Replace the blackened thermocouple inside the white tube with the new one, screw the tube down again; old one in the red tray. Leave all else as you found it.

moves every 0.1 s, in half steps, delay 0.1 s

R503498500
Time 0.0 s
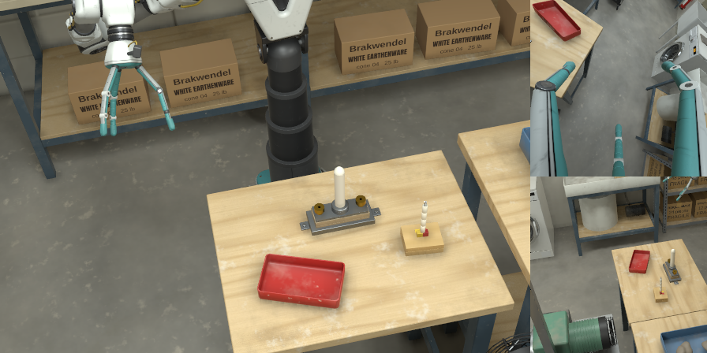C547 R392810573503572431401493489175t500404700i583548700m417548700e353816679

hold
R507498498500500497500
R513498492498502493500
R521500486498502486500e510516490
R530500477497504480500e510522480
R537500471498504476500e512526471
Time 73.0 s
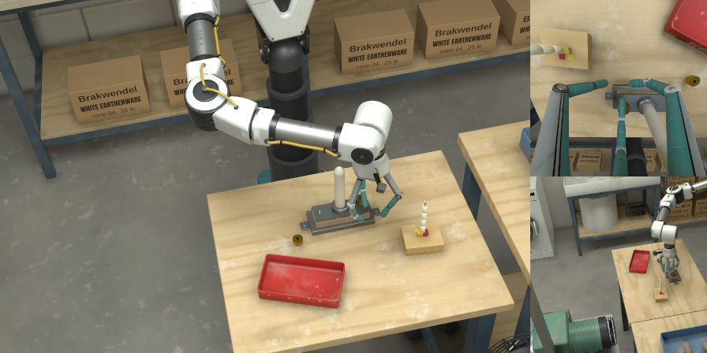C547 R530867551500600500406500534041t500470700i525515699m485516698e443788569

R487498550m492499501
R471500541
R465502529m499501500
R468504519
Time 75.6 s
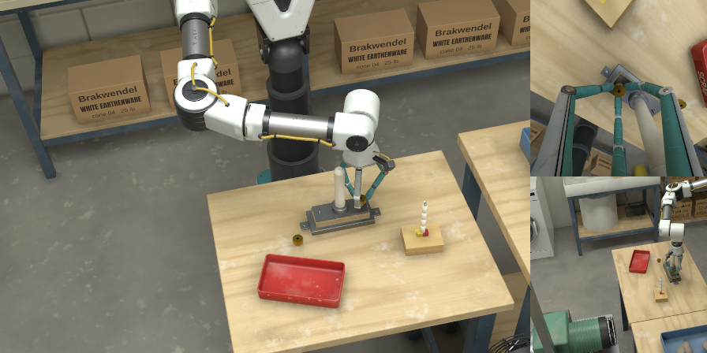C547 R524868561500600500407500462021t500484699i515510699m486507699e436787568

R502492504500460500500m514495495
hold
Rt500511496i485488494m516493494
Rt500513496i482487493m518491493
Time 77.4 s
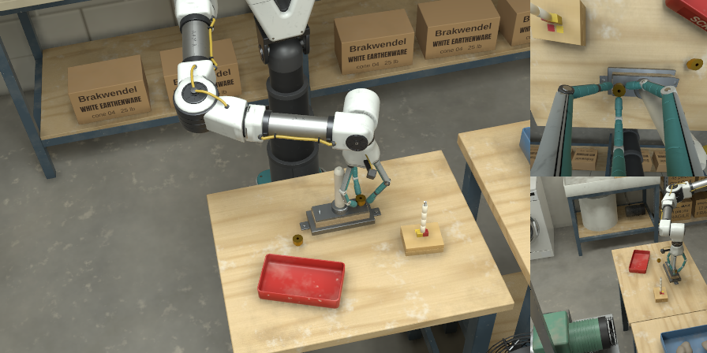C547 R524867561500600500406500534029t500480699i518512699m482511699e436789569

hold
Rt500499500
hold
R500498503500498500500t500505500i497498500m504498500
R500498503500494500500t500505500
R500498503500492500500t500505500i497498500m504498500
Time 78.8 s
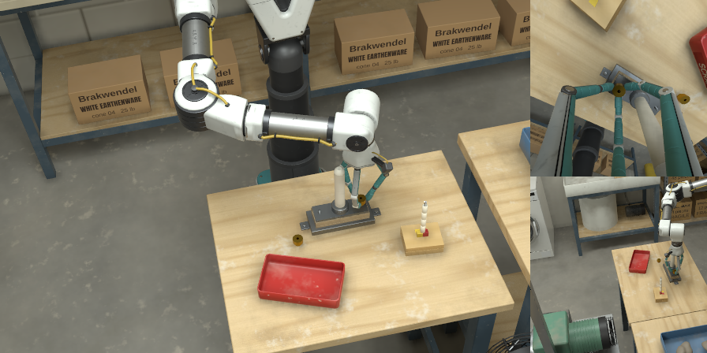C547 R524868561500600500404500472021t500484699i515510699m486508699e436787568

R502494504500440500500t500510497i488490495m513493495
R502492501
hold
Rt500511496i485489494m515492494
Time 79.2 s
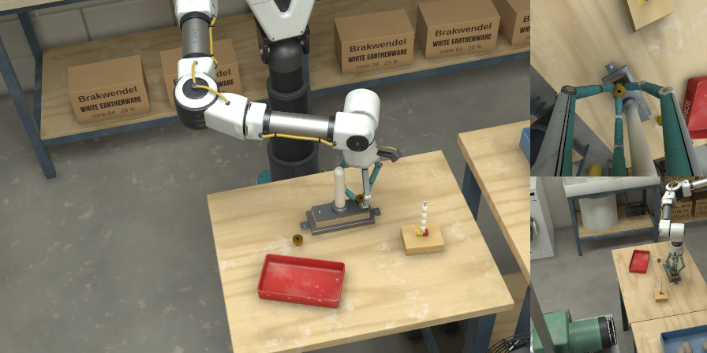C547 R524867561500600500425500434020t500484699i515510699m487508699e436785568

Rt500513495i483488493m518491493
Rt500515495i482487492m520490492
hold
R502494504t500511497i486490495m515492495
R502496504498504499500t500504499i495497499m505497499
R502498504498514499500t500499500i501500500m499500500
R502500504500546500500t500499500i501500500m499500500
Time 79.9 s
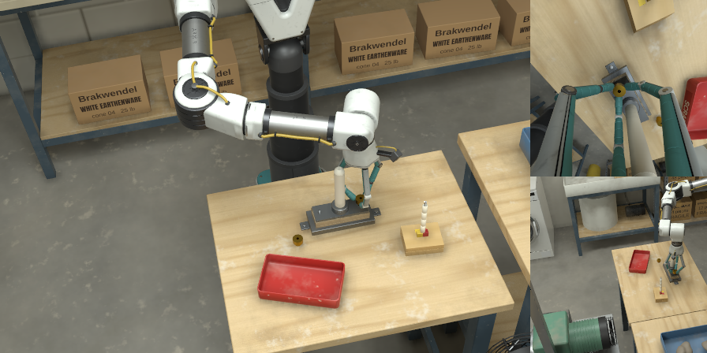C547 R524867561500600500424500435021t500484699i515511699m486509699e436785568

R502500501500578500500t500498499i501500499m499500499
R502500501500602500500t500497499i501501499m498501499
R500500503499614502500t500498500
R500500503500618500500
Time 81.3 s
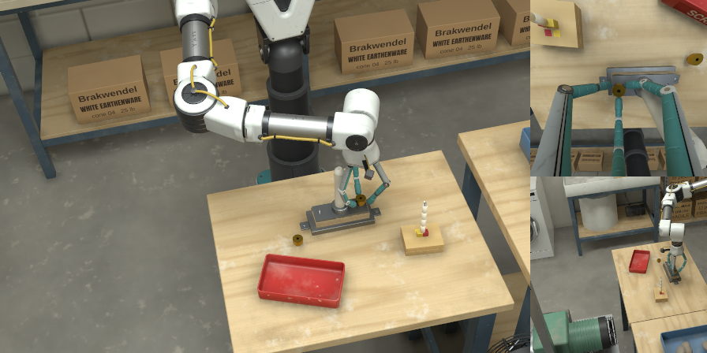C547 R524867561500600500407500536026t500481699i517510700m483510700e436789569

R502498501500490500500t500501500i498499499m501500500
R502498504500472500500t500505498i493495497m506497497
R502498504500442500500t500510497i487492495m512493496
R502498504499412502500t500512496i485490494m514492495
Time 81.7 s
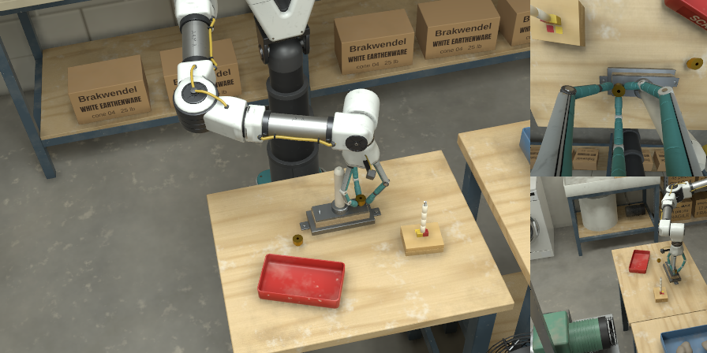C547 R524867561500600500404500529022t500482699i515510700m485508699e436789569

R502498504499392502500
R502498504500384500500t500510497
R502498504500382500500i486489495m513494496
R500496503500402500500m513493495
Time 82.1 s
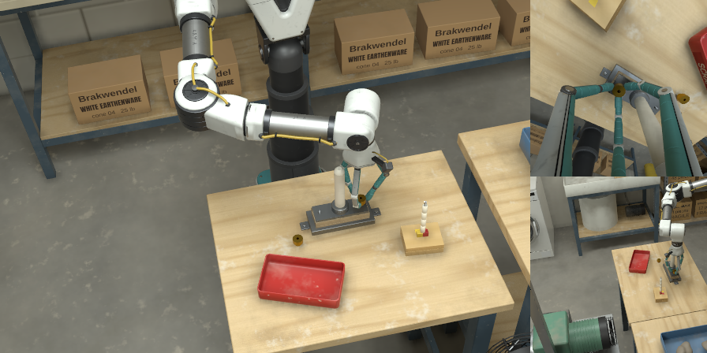C547 R524868561500600500404500472020t500484699i514510699m486508699e436787568

R502494504500440500500
R503492502i486489494
Rt500510497i485488494m514493495
Rt500512496i483487493m516491494
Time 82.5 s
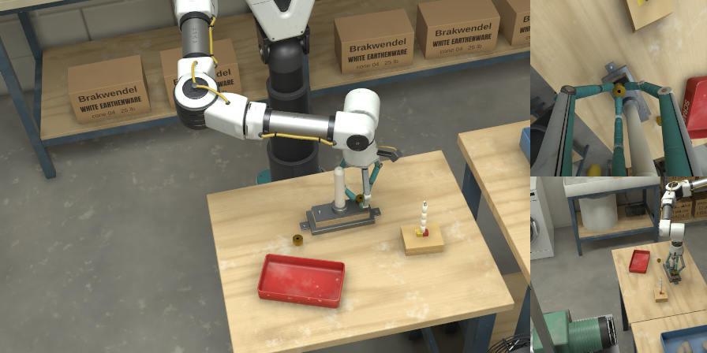C547 R524867561500600500425500434020t500484699i515510700m486508699e436785568

Rt500514495i481486491m518490492
Ri480485491m519490492
Rt500514495
R502494504t500511497i485489494m515492495
R502496504500504500500t500504499i495496498m505497498
R502498504500514500500t500499500i501500500m499500500
R502500504500544500500t500499500i501500500m499500500
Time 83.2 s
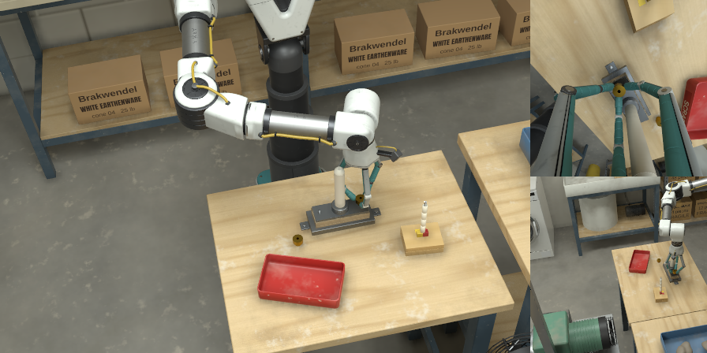C547 R524867561500600500424500435021t500484699i515510700m486509699e436785568

R500500503500578500500t500498500i501500500m499500500
R500500503500602500500t500497500i501501500m498501500
R500500503500614500500i501502500
R500500503500618500500t500499500
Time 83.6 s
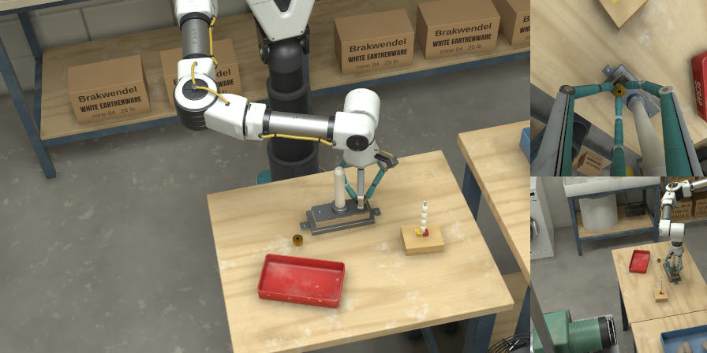C547 R524867561500600500406500467026t500481699i518510700m484510699e436786568

R500498503499614502500i501500500m498501500
R502498501499582502500t500499501
Rt500498501i501500500m498501500
hold
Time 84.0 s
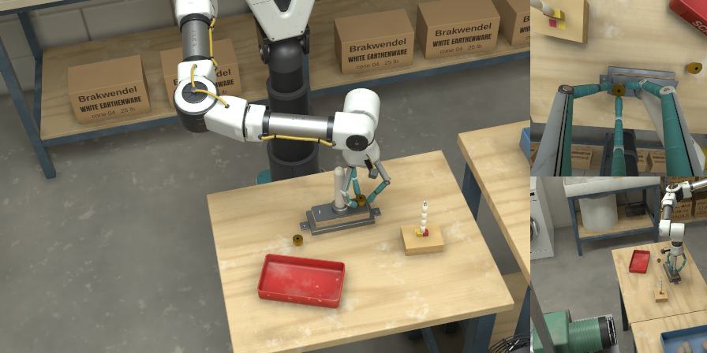C547 R524867561500600500405500530029t500480699i518511700m482511699e436789569

R500498503
R500498503500500500500
hold
R500498503500498500500t500505500i495496500m504497500
R500498503500494500500
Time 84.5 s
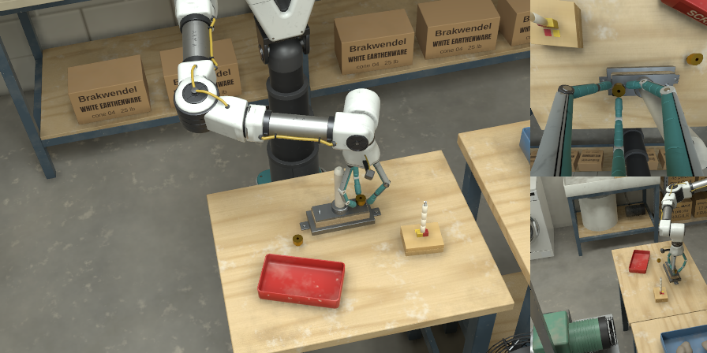C547 R524868561500600500407500536031t500478700i519512700m481511699e436789569

R500498503500492500500t500505500i495496500m504497500
R502498501500490500500t500500499i499499499m504498500
R503498502500472500500t500507498i491495497m507496498
R502498504500442500500t500514495i483490493m514492494
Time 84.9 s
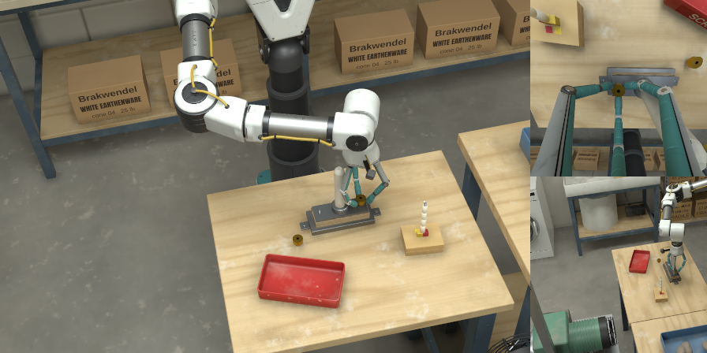C547 R524868561500600500405500531023t500481700i516509700m485508700e436789569

R502498504500412500500t500513496
R502498504500392500500i485489494m513493495
R502496504500384500500
R502496504500382500500
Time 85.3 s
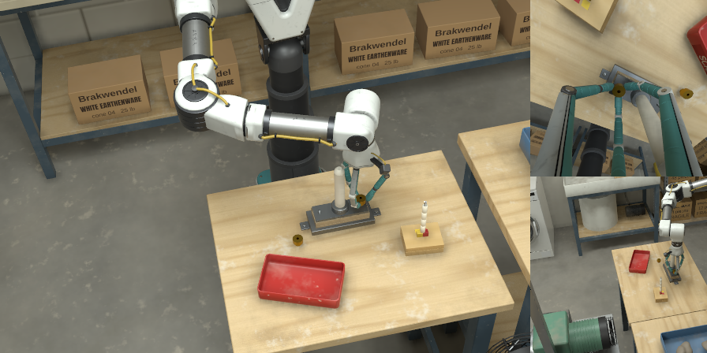C547 R524868561500600500402500480020t500483699i514510700m486507699e436787568

R502496504500402500500i485488494
R502492504500440500500
Rt500512496i483487493m515492494
Ri484488493m514492494
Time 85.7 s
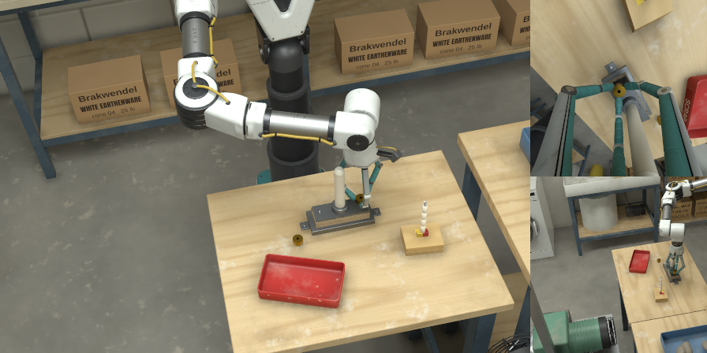C547 R524867561500600500424500435020t500484699i515509700m487508699e436785568

Rt500513496i482487492m515491494
R502496501t500510497i484489494m512492495
Rt500512496i482488492m514491494
Rt500511497i484489494m512492495
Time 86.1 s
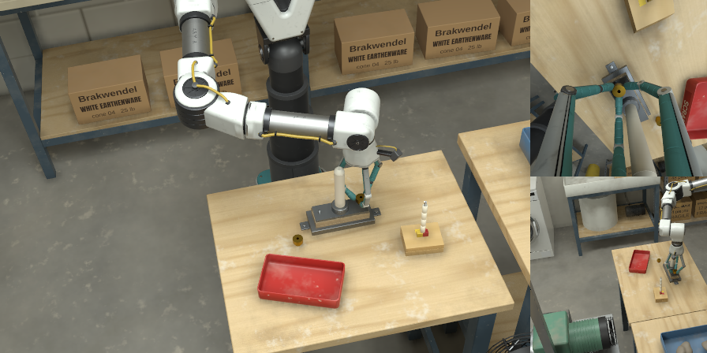C547 R524867561500600500425500434020t500484699i515509700m487508699e436785568

R504494505t500510497i485490494
R514484521i486490495m511493496
R529472542t500509497i487490495m510494496
R546474568t500510497i486489494m512492495
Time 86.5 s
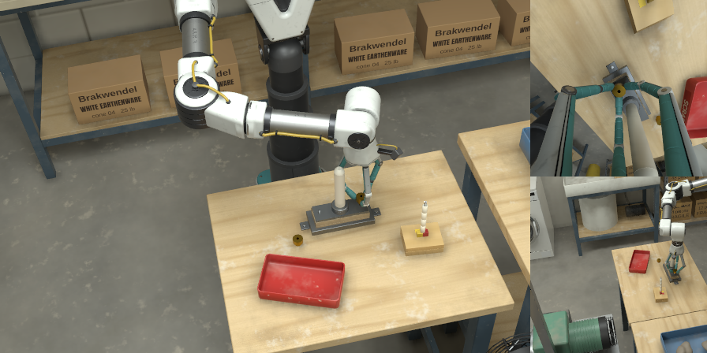C547 R525866562500600500425500434020t500484699i515509700m487508699e437785568

R556486582t500508498i487491495m509494496
R559506585
R554526578
R538552559i488492495m509494497
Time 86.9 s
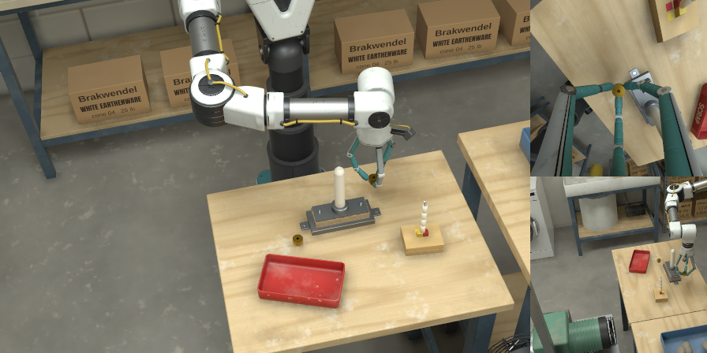C547 R535865577500600500425500434021t500483699i515509700m487508699e447785569

R522572534
R509574514
R502560504
R500536503
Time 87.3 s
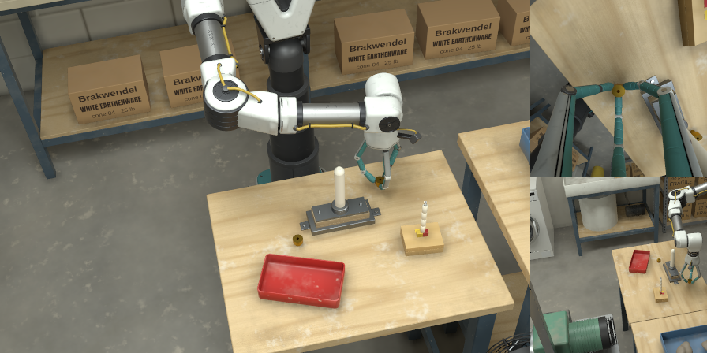C547 R538876581500600500425500434021t500483699i515509699m486508699e451790570

hold
hold
hold
Rt500504499i494496498m505497499
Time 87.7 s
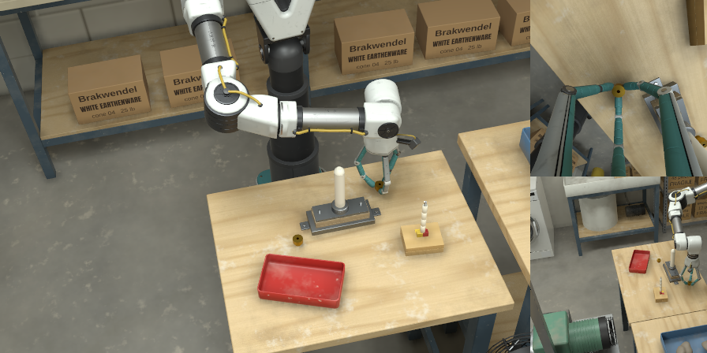C547 R538879581500600500425500434020t500483699i515509699m486508699e451793571

Rt500500501i500500501m501500500
Rt500499500i501500500m499500500
Rt500498500i501500500m499501500
Rt500498499i502501499m498501499
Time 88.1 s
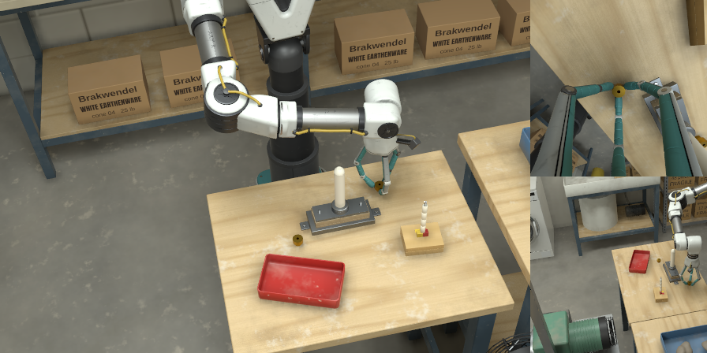C547 R538879581500600500425500434024t500481700i516510700m485509699e451793571

Rt500497500i502501500m498501500
Rt500492500i507504500m493504500
Rt500487500i512506500m488507501
Rt500484500i514508500m485509500
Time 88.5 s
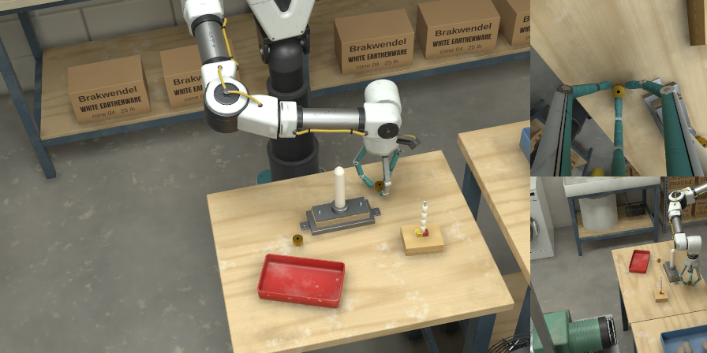C547 R538879581500600500425500434036t500475699i521512700m480511699e451793571

Rt500490500i510506500
hold
Rt500499500
R500478503497500498500
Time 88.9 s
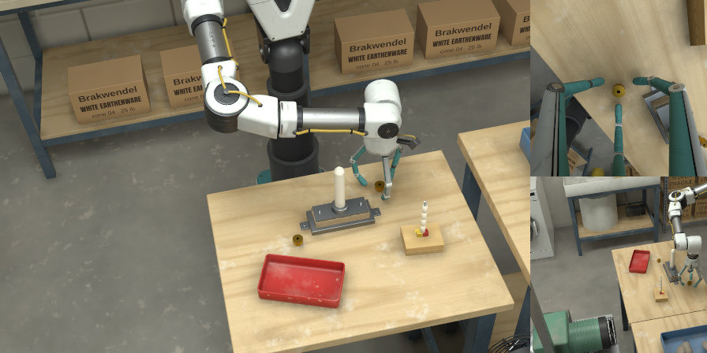C547 R538879581500600500425500434063t500462699i533519700m467519699e451793571

R499448504490500493500
R498412506484502488500
R497390508481502486500e465450483
R498378509479504484500
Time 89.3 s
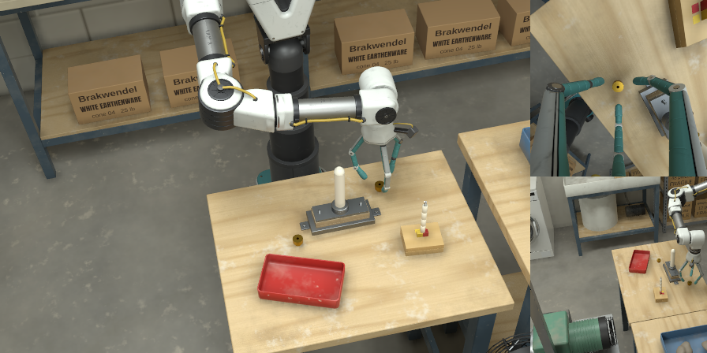C547 R538870581505600494425500434064t500462699i533519700m467519699e448789570

R498374506478504483500
R493374502476504482500
R481378496474504481500
R462390484471504478500
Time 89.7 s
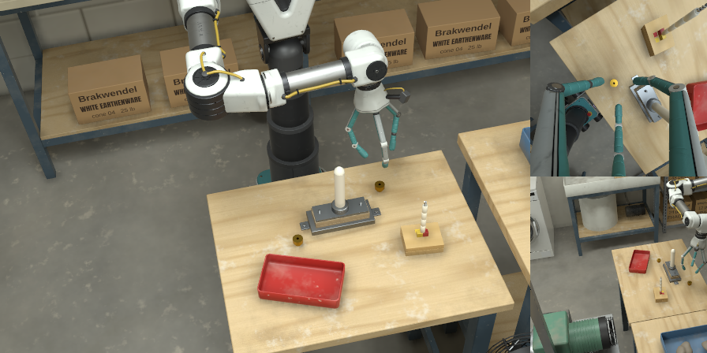C547 R538848580515597480423499436064t500462699i533519700m467519699e443778567

R441406468465504473500
R424430455462504471500
R409454444463506469500
R403478439463506469500
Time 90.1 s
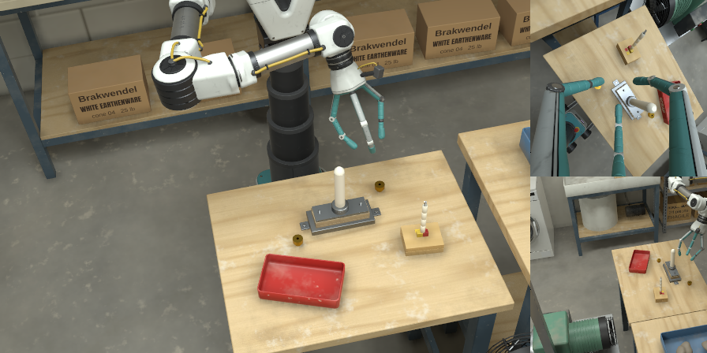C547 R528832573530587461422499438064t500462699i533519700m467519699e428769566

R404498438462506471500
R420528450468504476500
R447562467
R475580483
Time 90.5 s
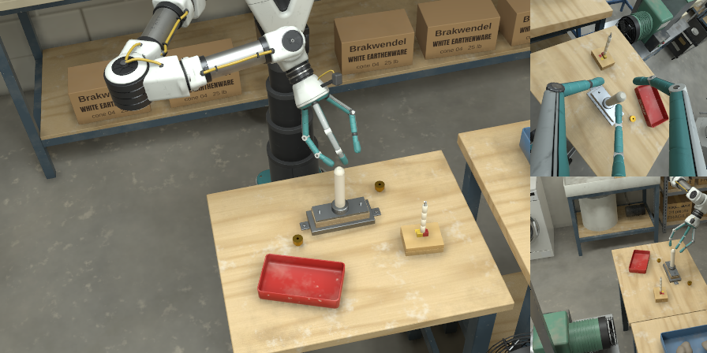C547 R513832561542571444420501441064t500462699i533519700m467519699e402772572

R494580495
R500558500
R502532504
hold
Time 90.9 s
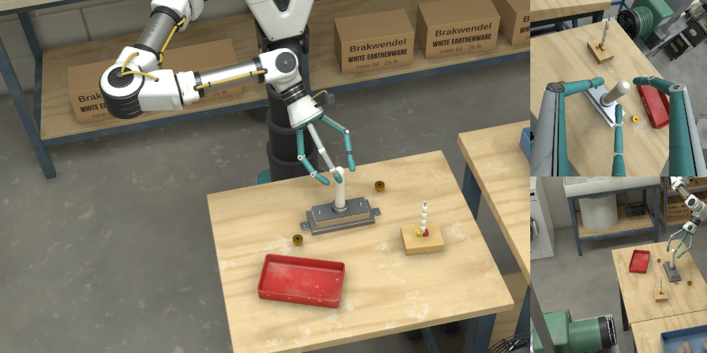C547 R511845559543570443420500441064t500462699i533519700m467519699e396780575

hold
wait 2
Rt500505500i495497500m504498500
Rt500511500i490494500m509495500
Rt500512500i489494500m510494500
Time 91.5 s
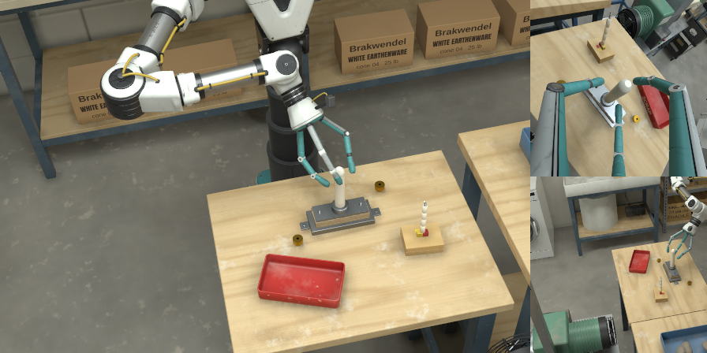C547 R511846559543570443419500441062t500463699i532519700m467519699e396781575

Rt500512500i489494500m510494500
Rt500512500i489494500m510494500
Rt500512500i494496500m510494500
Rt500505500i501500499m501500500
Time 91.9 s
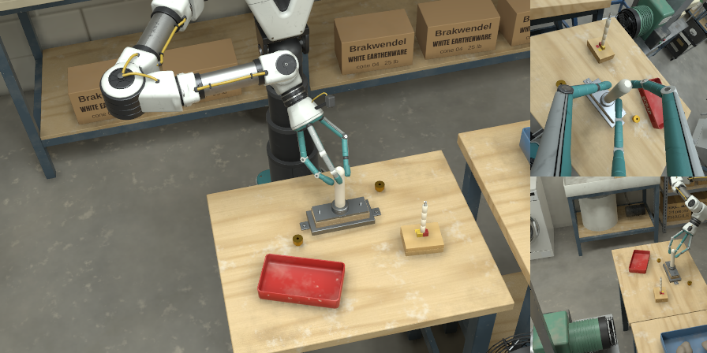C547 R511846559543570443419500441029t500482699i519511701m481511700e396781575

Ri494496498m503498499
Rt500506497i486492495m509494496
Rt500510496i481489494m515491495
Rt500512495i481489493m517490494
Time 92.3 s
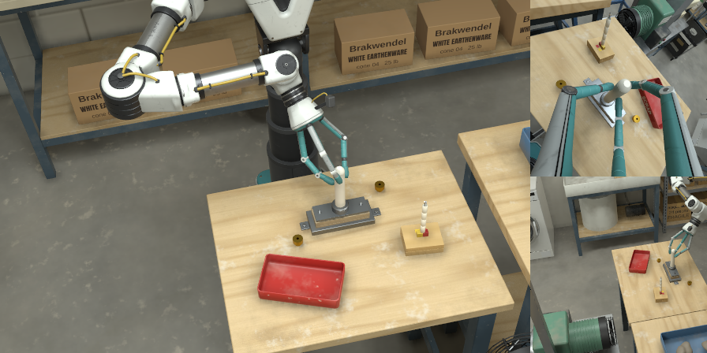C547 R511846559543570443419500441026t500483699i517511700m482511699e396781575

Ri483490494m516490495
R502484501502500501500t500512496e496480499
R503456500508500506500m515489495
R504422498511500508500i485491494m514488495
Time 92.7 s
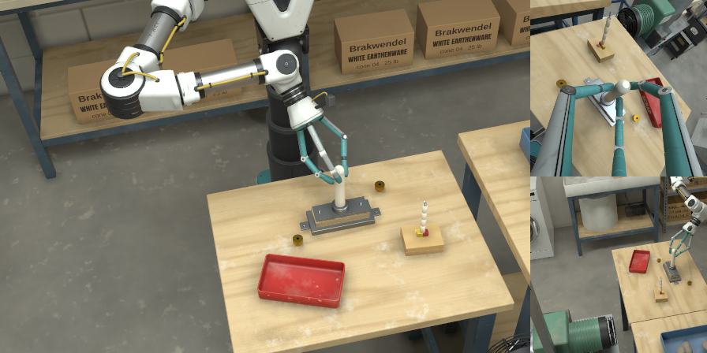C547 R511845559542571443419500441024t500483699i515510700m483512699e397780575

R506390499513500510500i488491495
R506368502510500507500
R503362502508500506500i490490496m513488495
R496366505505498504500
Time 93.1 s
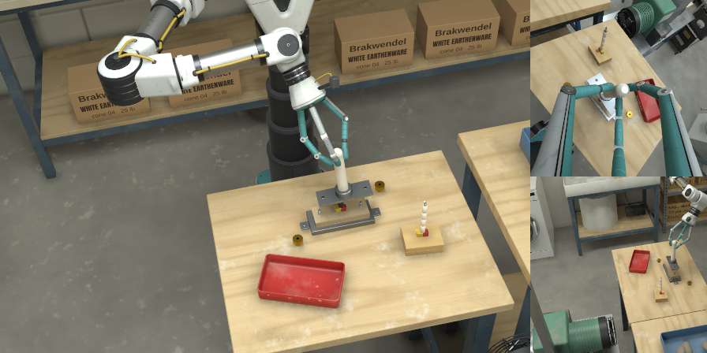C547 R511824559537577449419500441022t500483699i512510699m484510699e399766572

R483376502503492502500
R455402503503478502500i492490496m512489495
R418442503502458501500
R388474503502444501500
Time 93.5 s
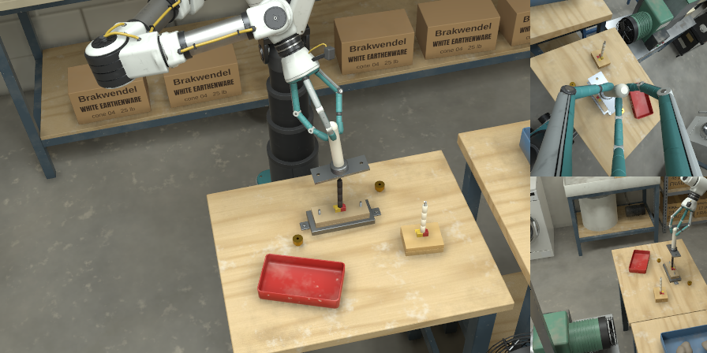C547 R507808559540579454424500435021t500483699i512510699m484509699e394759575

R370490502501436498500i492489496m511488495e314536643
R369496501500432497500e340532652
R377500500498430499500
R390510497498430499500
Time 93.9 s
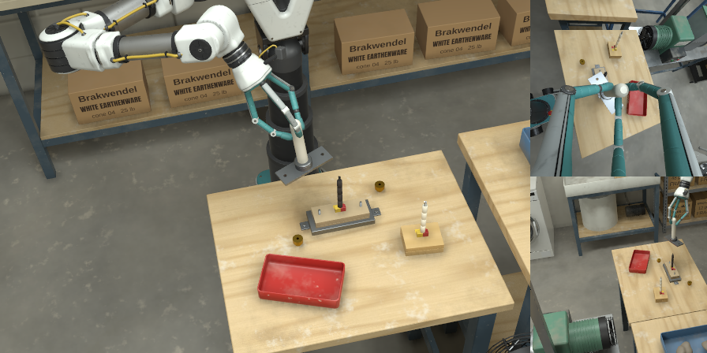C547 R485807560554579472454501411022t500482699i513509699m484509699e364763596

R407522497498430499500i493489496
R421546498498444499500
R433574502498464499500
R448600506i494490497m510489495
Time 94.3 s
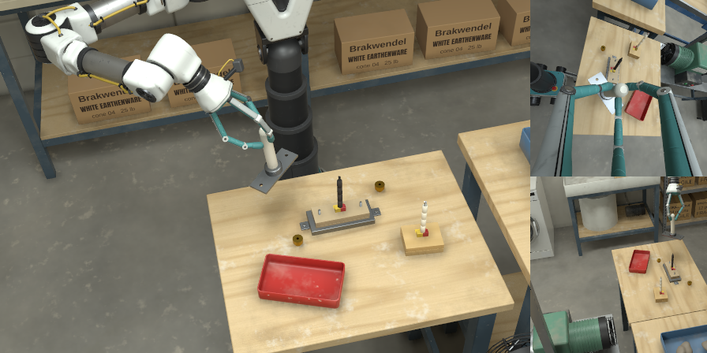C547 R469813561561579494489500401022t500482699i513508699m484508699e352767612

R467616507
R484622505
R496620502
R500608503
